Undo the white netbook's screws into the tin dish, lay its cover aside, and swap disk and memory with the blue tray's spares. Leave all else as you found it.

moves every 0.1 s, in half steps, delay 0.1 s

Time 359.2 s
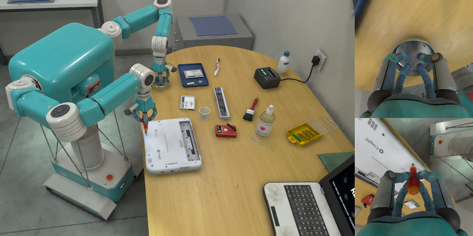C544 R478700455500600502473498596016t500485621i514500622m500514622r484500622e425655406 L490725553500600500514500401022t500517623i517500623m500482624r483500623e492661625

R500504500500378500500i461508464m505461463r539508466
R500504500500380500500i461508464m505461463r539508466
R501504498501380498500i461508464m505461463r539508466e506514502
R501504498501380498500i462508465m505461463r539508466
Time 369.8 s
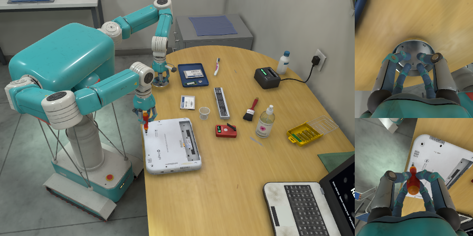C544 R479700455502600499589498455016t500484621i514500622m500514622r484500622e423645408 L490725553500600500514500401022t500517623i517500623m500482624r483500623e492661625

R498498499500616500500i461507464m505460462r539508465
R498496499500618500500i461507464m505460462r539508465
R498498499500618500500i461507464m505461463r539508465e498478512
R498498499499610502500i461507464m505461463r539508465
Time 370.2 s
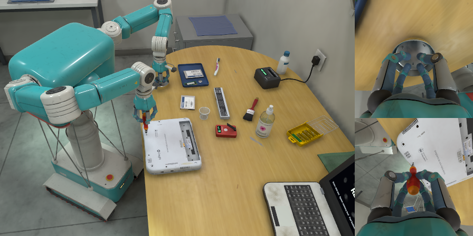C544 R479700455500600498523498403016t500484621i514500622m500514622r484500622e422641410 L490725553500600500514500401022t500517623i517500623m500482624r483500623e492660625

R497496501500570500500t500529478i461507464m505461463r539508465
Ri461507464m505460462r539508465
Rt500528480i463508468m505462466r537509469
Rt500523485i469509477m506468476r531510478
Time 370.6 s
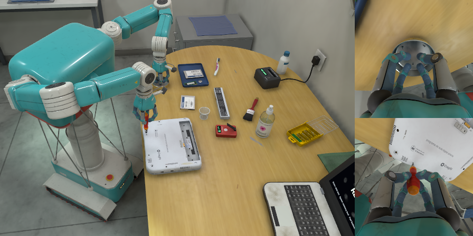C544 R479700455500600498482498402017t500484622i514500622m500514622r484500622e422638412 L490725553500600500514500401022t500517623i517500623m500482624r483500623e492661625

Rt500523486i470509478m506468476r530509479
R500500500i470509478m506465471r530509479
R500502500i470509478m506464470r530509479
R500504500i470509478m506464470r530509479
R499508502500492500500t500526482i466508473m505462465r534509474
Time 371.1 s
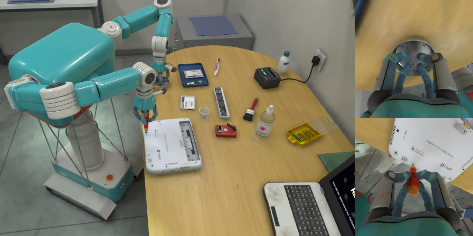C544 R479700455500600498482498402017t500484622i514500622m500514622r484500622e422638412 L490725553500600500514500401022t500517623i517500623m500482624r483500623e492660625

R499508502500452500500t500528479i463507468m505460460r537508470
R497508501499408502500t500531476i461506464m504459457r539507465e505518493
R498506499500386500500i461506464m505461462r539507465e503516493
R497506501500380500500i461507464m505462466r539507466
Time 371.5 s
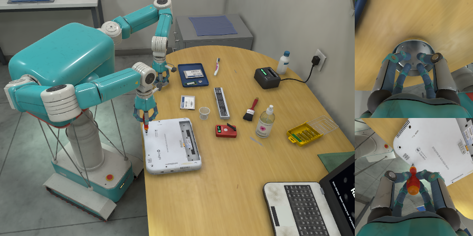C544 R479700455500600498526498403016t500484622i514500622m500514622r484500622e423640411 L490725553500600500514500401022t500517623i517500623m500482624r483500623e492660625

R497506501500380500500i461507464m505462466r539507466
R498506499500380500500i461507464m505461464r539507466
R498506499500382500500i461507464m505461463r539507465
R497506501498380499500i461507464m505461464r539507466e501518492
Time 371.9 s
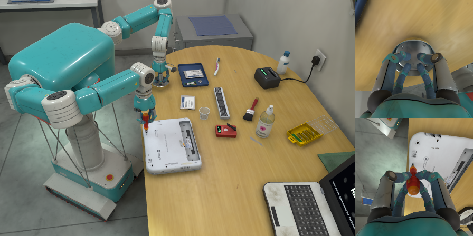C544 R479700455502600499590498457016t500484622i514500622m500514622r484500622e423644409 L490725553500600500514500401022t500517623i517500623m500482624r483500623e492661625

R497506501498378499500i461507464m505461464r539507465
R496504500500380500500t500530477i461507464m505461464r539507466
R496504499500380500500i461507464m505461464r539507466
R498504499500380500500i461507464m505461464r539507466e504522495
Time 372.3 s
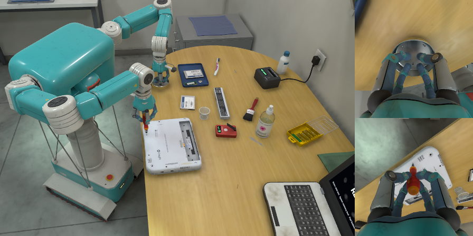C544 R479700455502600501591498542016t500484622i514500622m500514622r484500622e423648407 L490725553500600500514500401022t500517623i517500623m500482624r483500623e492660625

R497504501500380500500i461507464m505461464r539507466
R498504499501380498500i461507464m505461464r539507466e503516497
R497504497499380497500i461507464m505461464r539507466
R498504499498380499500i461507464m505461464r539507466
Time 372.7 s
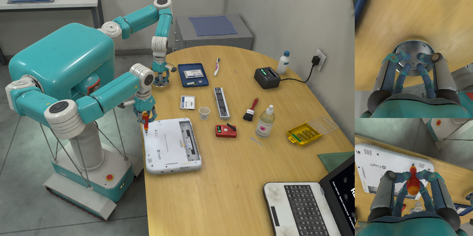C544 R478700455501600503526497596016t500484622i514500622m500514622r484500622e424652406 L490725553500600500514500401022t500517623i517500623m500482624r483500623e492661625

R498504499500380500500i461507464m505461464r539507465
R499504497500380500500i461507464m505461464r539507465e504516500
R499504497501380498500i461507464m505461464r539507466
R500504500501380498500i461507464m505461464r539508465
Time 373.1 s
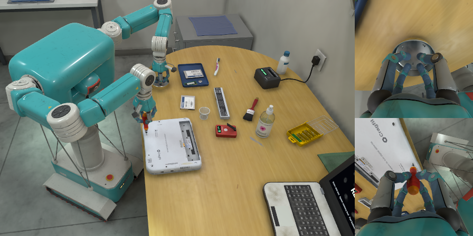C544 R478700455499600502443498582016t500484622i514500622m500514622r484500622e425655406 L490725553500600500514500401022t500517623i517500623m500482624r483500623e492661625

R500504500498380499500i461507464m505461464r539508465e509512505
R500504500498380499500i461507464m505461464r539508465
R500504500500380500500i461507465m505461465r539508466
R501504498500388500500i461507465m505461465r539508466e504512501
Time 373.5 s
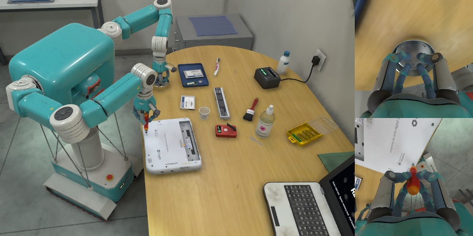C544 R478700455498600500400498509016t500484622i514500622m500514622r484500622e426658407 L490725553500600500514500401022t500517623i517500623m500482624r483500623e492661625

R500504500500428500500i461507464m505461464r539508466
R497504501500472500500i461507464m505461464r539508466
Ri461507464m505461464r539508466
Ri461507464m505461464r539508466
